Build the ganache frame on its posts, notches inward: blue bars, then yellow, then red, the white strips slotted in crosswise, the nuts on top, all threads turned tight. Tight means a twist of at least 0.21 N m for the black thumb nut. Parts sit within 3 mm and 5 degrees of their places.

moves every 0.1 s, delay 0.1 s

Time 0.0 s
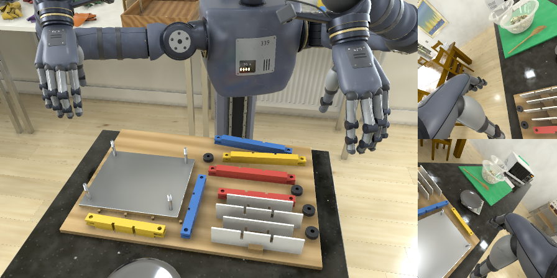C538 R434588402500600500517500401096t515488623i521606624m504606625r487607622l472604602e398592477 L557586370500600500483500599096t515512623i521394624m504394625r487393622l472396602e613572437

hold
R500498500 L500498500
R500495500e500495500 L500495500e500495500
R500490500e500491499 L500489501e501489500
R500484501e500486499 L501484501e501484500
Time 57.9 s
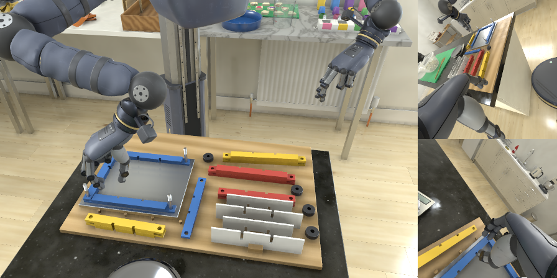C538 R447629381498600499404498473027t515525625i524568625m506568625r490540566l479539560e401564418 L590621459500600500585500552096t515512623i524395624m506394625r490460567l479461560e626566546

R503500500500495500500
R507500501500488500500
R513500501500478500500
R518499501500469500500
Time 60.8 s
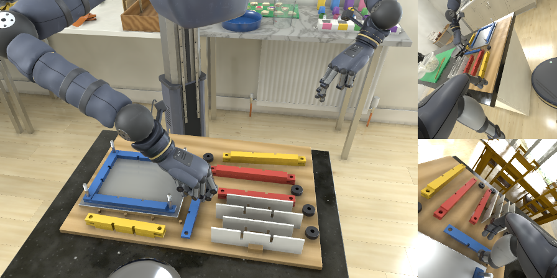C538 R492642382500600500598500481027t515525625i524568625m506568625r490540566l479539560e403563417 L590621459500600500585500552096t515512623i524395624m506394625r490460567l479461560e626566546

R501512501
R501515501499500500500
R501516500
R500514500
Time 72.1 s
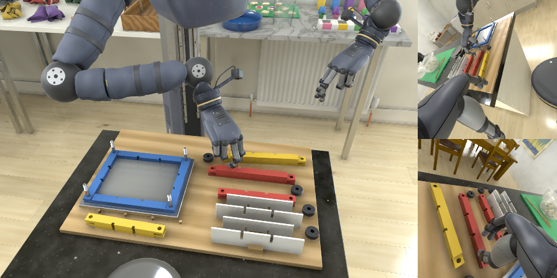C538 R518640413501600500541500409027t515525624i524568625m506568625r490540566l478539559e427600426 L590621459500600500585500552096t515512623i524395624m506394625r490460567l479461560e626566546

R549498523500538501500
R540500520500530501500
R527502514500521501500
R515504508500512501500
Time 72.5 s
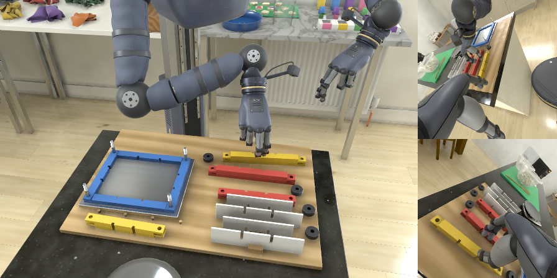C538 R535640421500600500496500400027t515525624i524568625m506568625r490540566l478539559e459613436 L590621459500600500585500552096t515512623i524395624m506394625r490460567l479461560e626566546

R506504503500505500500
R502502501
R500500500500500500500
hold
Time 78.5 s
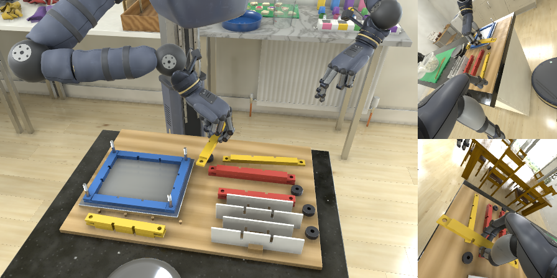C538 R501631422501600499597499476014t515532624i524561625m506561625r490543556l480538554e396570426 L590621459500600500585500552096t515512623i524395624m506394625r490460567l479461560e626566546

R473500498500470500500
R473501498501470500500
R473501498501470500500
R471500498500468500500
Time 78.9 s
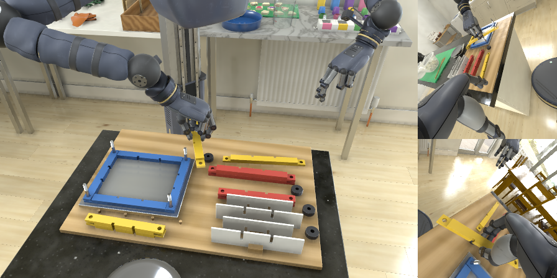C538 R489631422501600500598499521014t515532624i524561625m506561625r490543556l480538554e392556426 L590621459500600500585500552096t515512623i524395624m506394625r490460567l479461560e626566546

R468500499500463499500
R465500499501459499500
R463500500501457500500
R463500500501457500500
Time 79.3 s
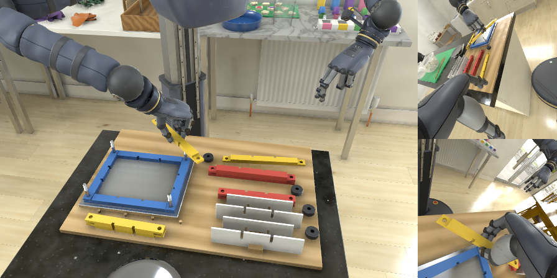C538 R475631422502600501573498569014t515532624i524561625m506561625r490543556l480538554e391554426 L590621459500600500585500552096t515512623i524395624m506394625r490460567l479461560e626566546

R467502500501461500500
R472504500500467501500
R480505500500477501500
R488506500500486501500
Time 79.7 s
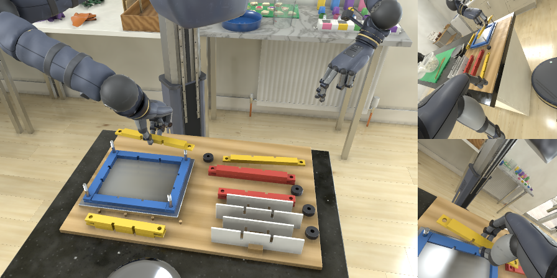C538 R462632422501600502528497596014t515532624i524561625m506561625r490543556l480538554e392556425 L590621459500600500585500552096t515512623i524395624m506394625r490460567l479461560e626566546

R495505500500493501500
R499504500
hold
hold
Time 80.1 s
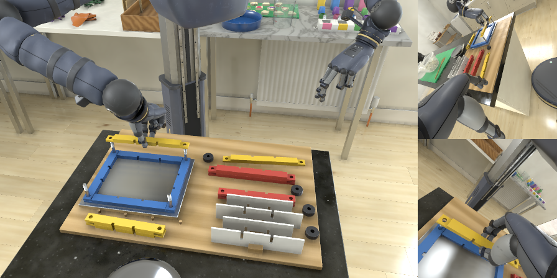C538 R460634422500600503520497598014t515532624i524561625m506561625r490543556l480538554e393558425 L590621459500600500585500552096t515512623i524395624m506394625r490460567l479461560e626566546

hold
R500501501
R500503501
R500503501
R500503501
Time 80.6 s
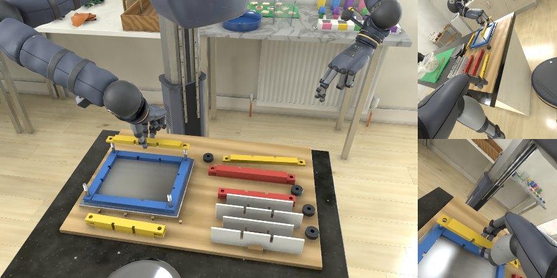C538 R460635422500600503520497598014t515532624i524561625m506561625r490543556l480538554e393559425 L590621459500600500585500552096t515512623i524395624m506394625r490460567l479461560e626566546

R500503501
R500504500
hold
hold
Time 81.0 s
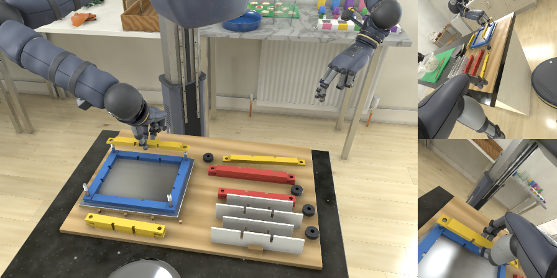C538 R460637422500600503520497598014t515532624i524561625m506561625r490543556l480538554e393559425 L590621459500600500585500552096t515512623i524395624m506394625r490460567l479461560e626566546

hold
R500504500
R500508501500500501500
R499508502
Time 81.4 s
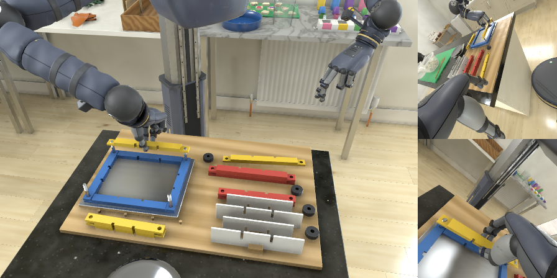C538 R460638422500600503520497598014t515532624i524561625m506561625r490543556l480538554e394561425 L590621459500600500585500552096t515512623i524395624m506394625r490460567l479461560e626566546

R498506502
R499505501
R500503500
R501501499
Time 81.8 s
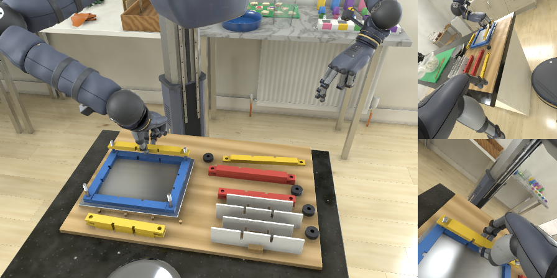C538 R460640422499600503520497598014t515532624i524561625m506561625r490543556l480538554e394562425 L590621459500600500585500552096t515512623i524395624m506394625r490460567l479461560e626566546

R501501498
R501501498
R501501498
R500501500
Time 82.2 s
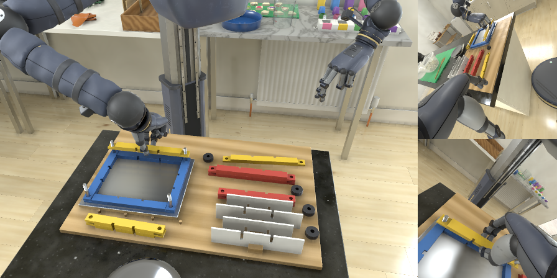C538 R460641422499600503520497598014t515532624i524561625m506562625r490543556l480538554e395562425 L590621459500600500585500552096t515512623i524395624m506394625r490460567l479461560e626566546

R499502501
hold
hold
hold
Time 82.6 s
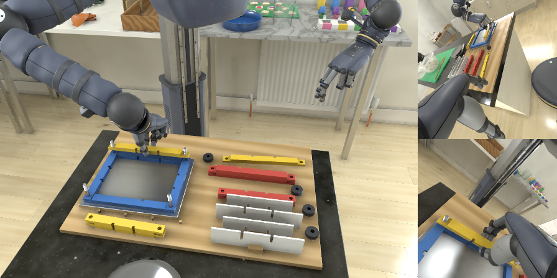C538 R460641422499600503520497598014t515532624i524561625m506561625r490543556l480538554e395562425 L590621459500600500585500552096t515512623i524395624m506394625r490460567l479461560e626566546

R500504501
R500509502
R500510501
R500507501
R500504501
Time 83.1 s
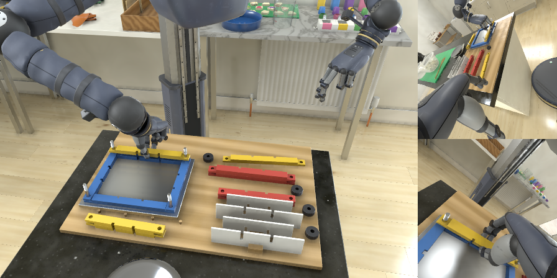C538 R460645422499600503520497598014t515532624i524561625m506561625r490543556l480538554e395565425 L590621459500600500585500552096t515512623i524395624m506394625r490460567l479461560e626566546

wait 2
Rt503522493i498489496m499490496l499500500
Rt501507498i499496499m500497499l499500500
Rt500499500i500501500m500501500l501500500
Rt500498500i500502500m500502500l501500500
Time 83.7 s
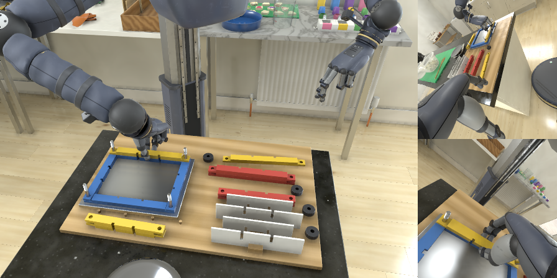C538 R460645422499600503520497598015t515531625i524561626m506562625r490543556l479538554e395565425 L590621459500600500585500552096t515512623i524395624m506394625r490460567l479461560e626566546

Rt500497500i500504500m500503500
Rt500497500i500504500m500504500
Rt500496500i500505500m500504500r500498504l501500502
Rt500498500r500499504l500501504
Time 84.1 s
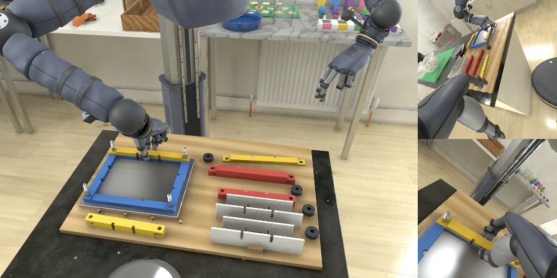C538 R460645423499600503520497598023t515527625i524565626m506566625r490543556l479538554e395565425 L590621459500600500585500552096t515512623i524395624m506394625r490460567l479461560e626566546

Rr500498507
hold
Ri499500500r500499505l500500501
R500497500r500500502l500500501
